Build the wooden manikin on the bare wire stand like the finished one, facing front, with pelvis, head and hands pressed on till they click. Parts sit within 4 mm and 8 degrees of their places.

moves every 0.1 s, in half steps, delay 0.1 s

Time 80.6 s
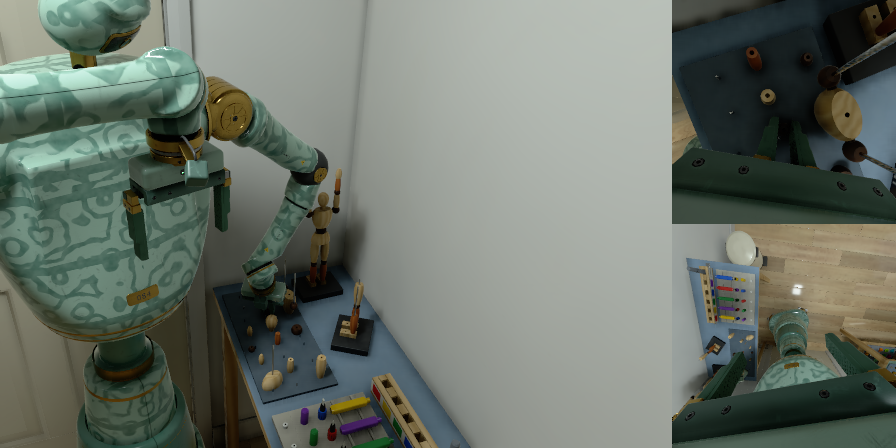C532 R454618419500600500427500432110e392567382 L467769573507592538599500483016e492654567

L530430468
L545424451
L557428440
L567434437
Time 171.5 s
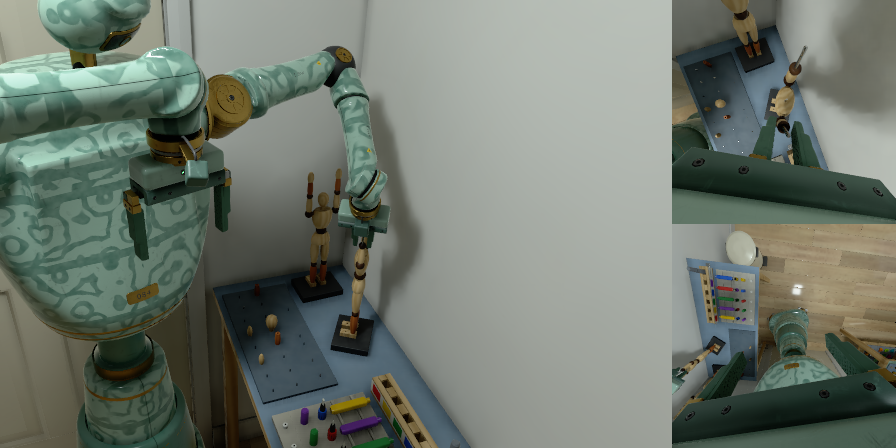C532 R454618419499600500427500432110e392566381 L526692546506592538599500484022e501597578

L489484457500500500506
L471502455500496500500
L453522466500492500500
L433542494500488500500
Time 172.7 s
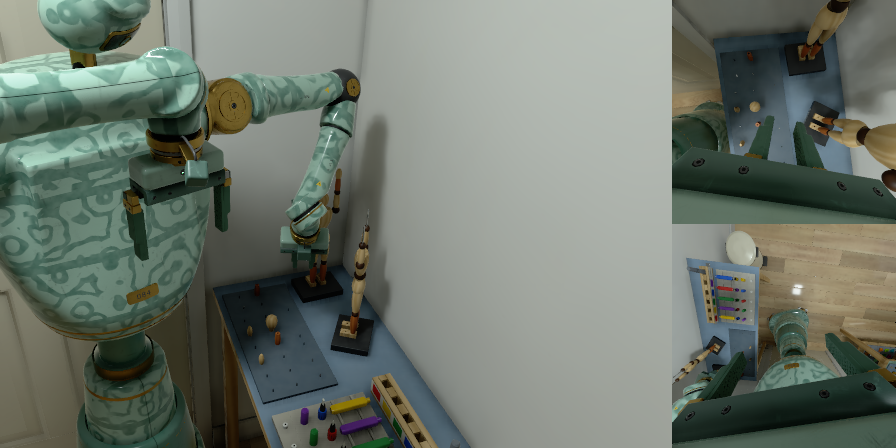C532 R454618419500600500427500432110e392566381 L487720555497592539600499508028e506612574

L433570556499484502500
L438570556499486502500
L440570560500486500500
L443570563500486500500
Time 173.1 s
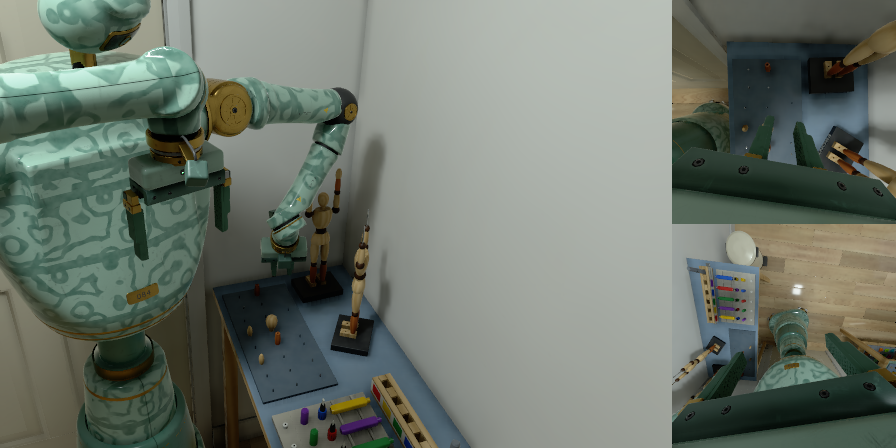C532 R454618419500600500427500432110e392566381 L473736568493592538598500519028e505623573

L448572566500486500500e489558492
L452574567500486500500
L454574565500486500500
L454568565500486500500
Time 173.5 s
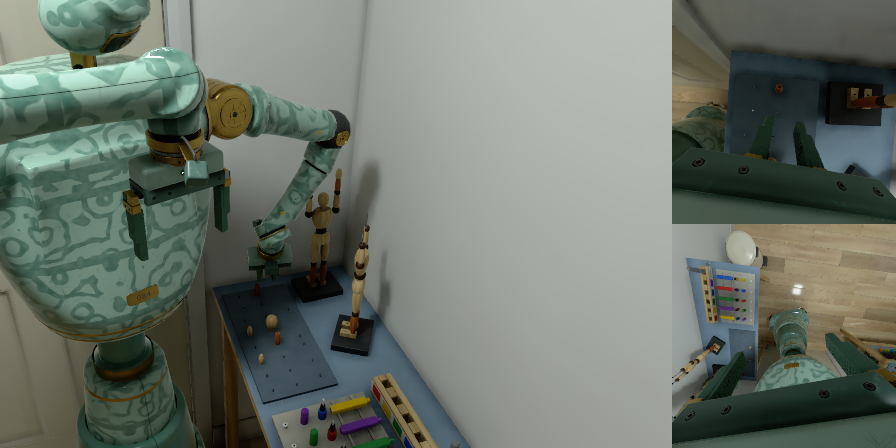C532 R454618419500600500427500432110e392567382 L463752582489592538596500529028e501637571

L457564560500488500500
L469546544500492500500
L480530528500496500500
L494514513500498500500
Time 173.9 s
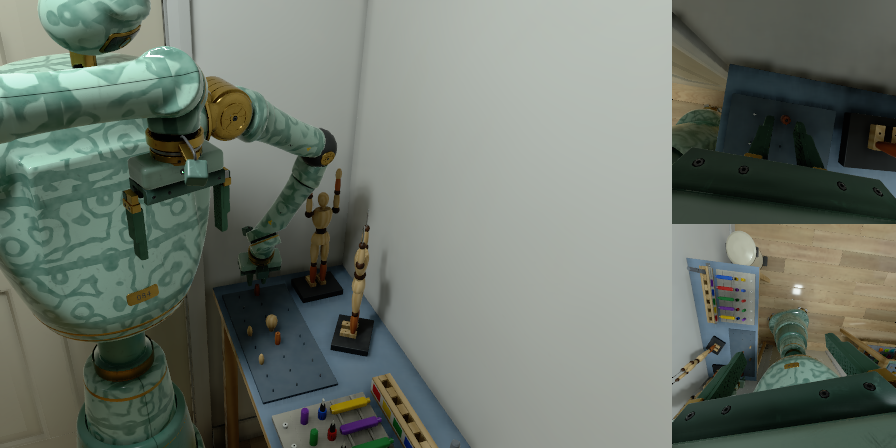C532 R454618420500600500427500432110e392567382 L456762592487592537594500535028e494646571

hold
hold
hold
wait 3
L503510502
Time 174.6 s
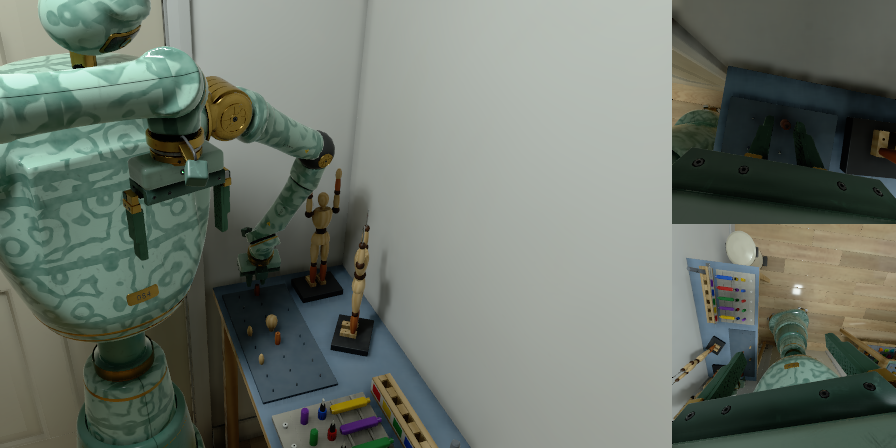C532 R454618419500600500427500432110e392567382 L456763593486592537594500535028e494646571

L506520502
L506532502
L504538501
L502534501
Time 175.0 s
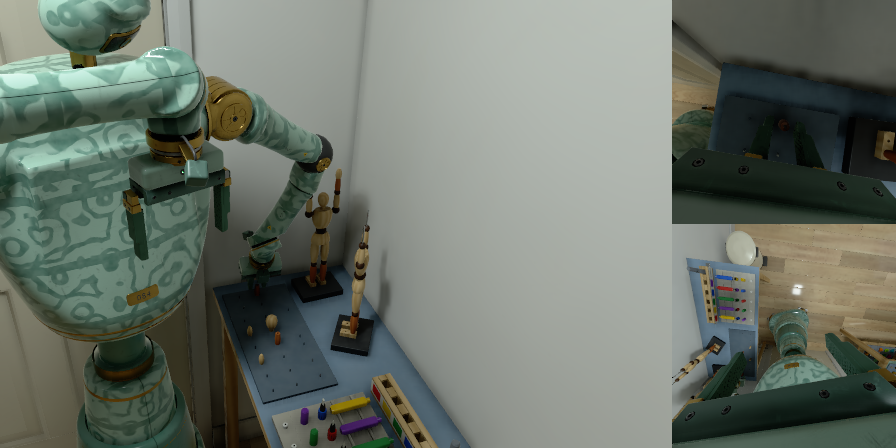C532 R454618420500600500427500432110e392567382 L457768593486592537594500535028e492651569

L500524500
hold
hold
L500500500
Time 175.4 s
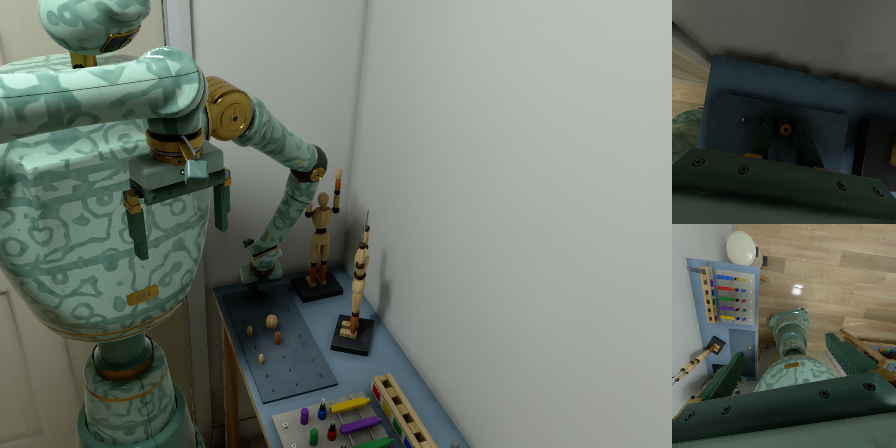C532 R454618419500600500427500432110e392567382 L457772593486592537594500535028e490654568

L500500500500500500472
hold
L499500502
hold
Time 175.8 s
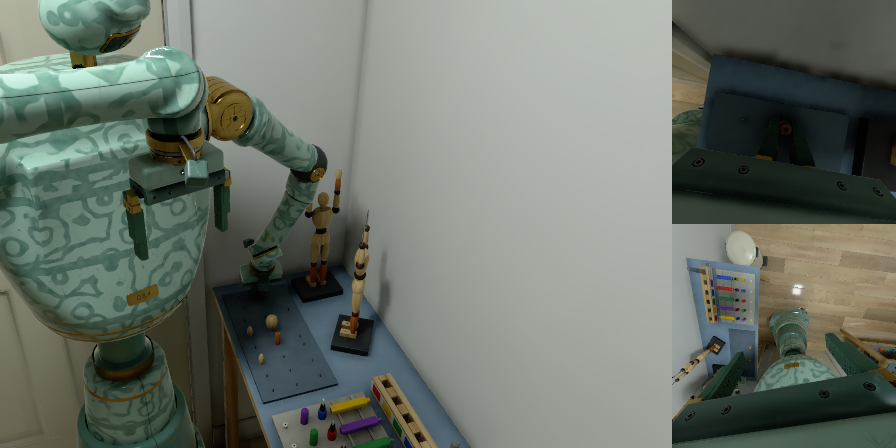C532 R454618419500600500427500432110e392567382 L457772593486592537594500535014e490654568

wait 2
L500486500
L501468498
L511440495500502500500
L521420488500504500500
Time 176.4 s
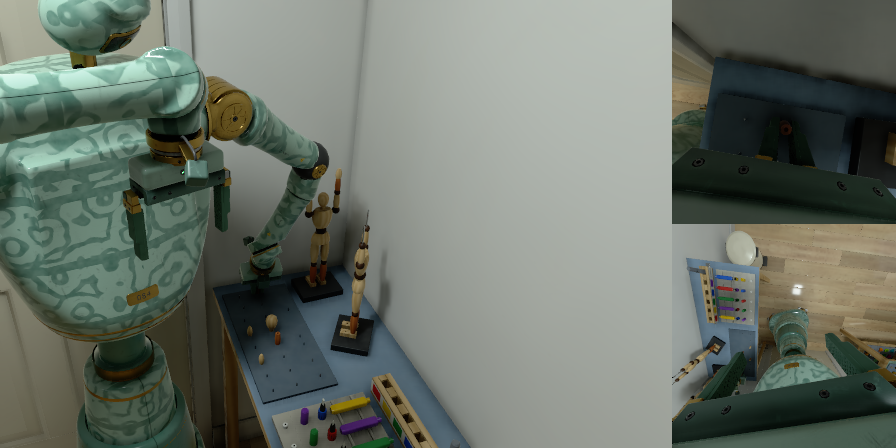C532 R454618420500600500427500432110e392567382 L457768593486592537594500535014e493648570

L537412479500508500500
L549410473500512500500
L556410469500512500500
L559412466500512500500
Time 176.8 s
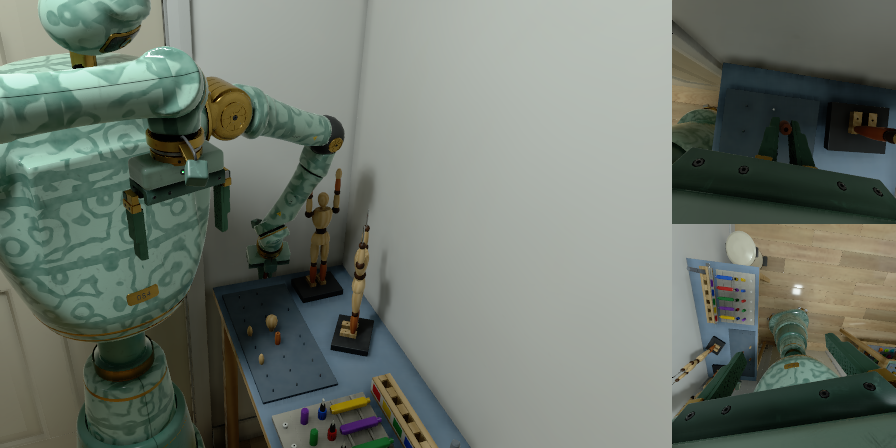C532 R454618419500600500427500432110e392567382 L466749588489592538596500529014e502630574

L560414467500514500500
L562414465500514500500
L563416466500514500500
L563418466500514500500
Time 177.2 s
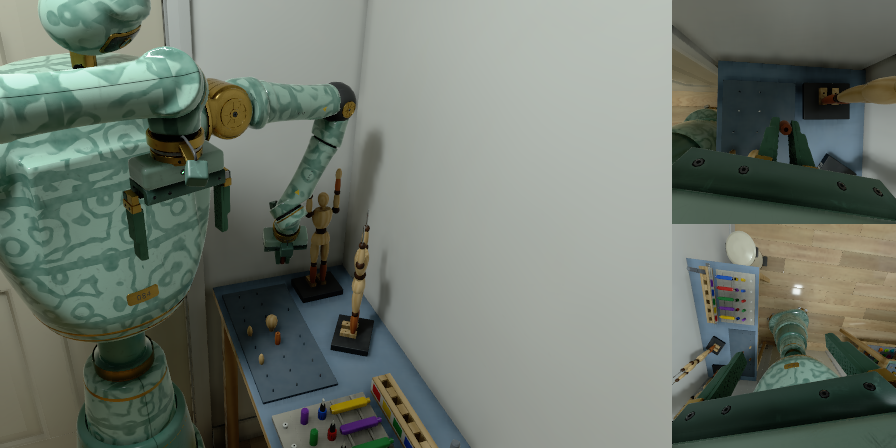C532 R454618419499600500427500432110e392567382 L479731581493592538598500520014e504611576

L563416466500514500500
L566416466500514500500e480422511
L568418467500514500500
L568420467500514500500
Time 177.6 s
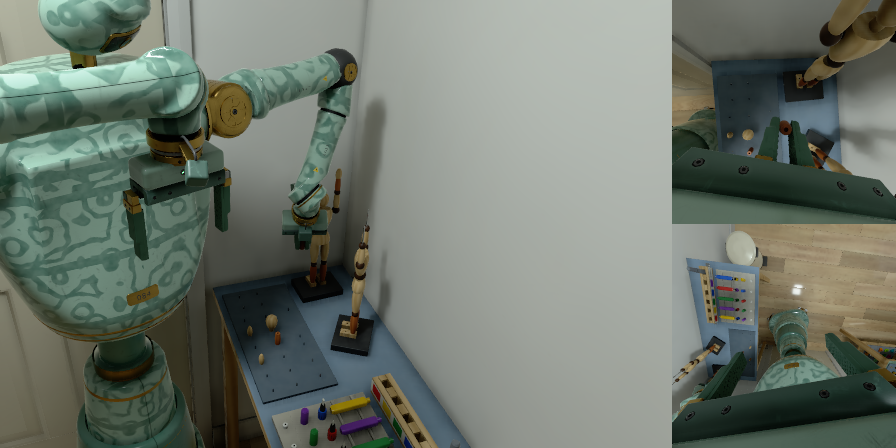C532 R454618419499600500427500432110e392566382 L493713573497592539600500509014e501593578

L568422467500516500500
L570424467500516500500
L575424467500514500500
L578426467500514500500
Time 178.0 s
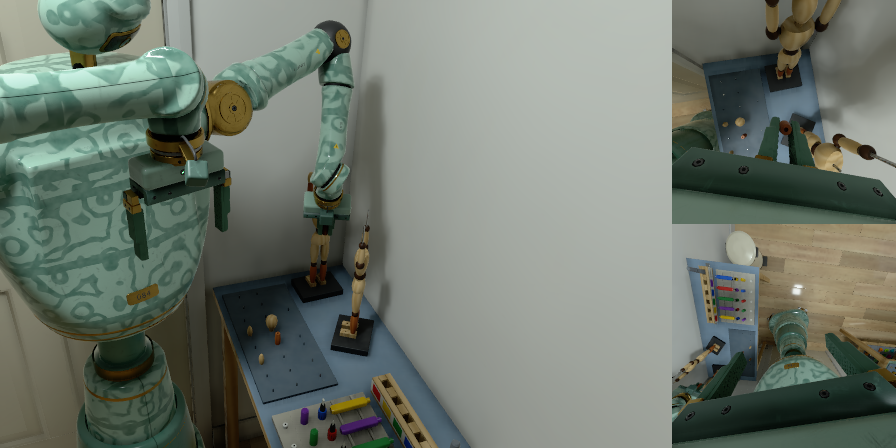C532 R454618419499600500427500432110e392567382 L507697566501592539600500499014e497581577

L580428466500516500500
L576430468500516500500
L569438475500512500500e490484500
L559448486500510500500
